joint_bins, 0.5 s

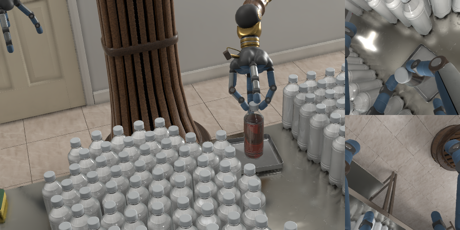R joints -15 106 80 116 72 91 -13, 456 -584 328, 0 0 -100, 0 100 0, 195, tips 0 -110 179, 109 0 179, 0 109 179, -109 0 179. L joints 24 83 -85 62 65 -52 115, 1040 103 199, 63 -21 -75, -31 -95 0, 26, tips 0 23 179, 115 0 177, 1 -23 179, -116 0 177. Torso joints 393. Camera 2394 -497 1144, -81 20 -55, 29 95 -8

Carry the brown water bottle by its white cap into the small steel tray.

128 128 128 128 128 128 128 255 128 128 128 128 128 128 128 128 128 128 128 128 142 135 127 154 128 119 141 68 128 141 129 142 128 121 128 115 129 114 128 121 128
